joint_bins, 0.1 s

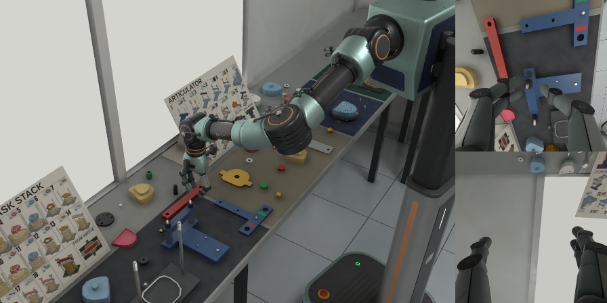R joints -30 9 138 0 -32 -89, 474 -244 1135, 97 4 -25, -7 99 -12, 126, tips 0 -75 146, 12 74 147, -12 74 147. L joints -18 69 86 71 -69 -5, 366 587 951, 4 0 -100, -100 2 -4, 29, tips 0 24 145, 12 -23 146, -12 -23 146. Torso joints 867. Base. Camera -611 1382 2019, 58 -56 -59, -69 -73 0

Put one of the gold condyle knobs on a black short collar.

128 128 128 128 128 128 255 128 128 128 128 128 128 128 128 128 116 134 143 126 135 154 60 128 128 128 128 128 128 128 128 128 128 128 128 128
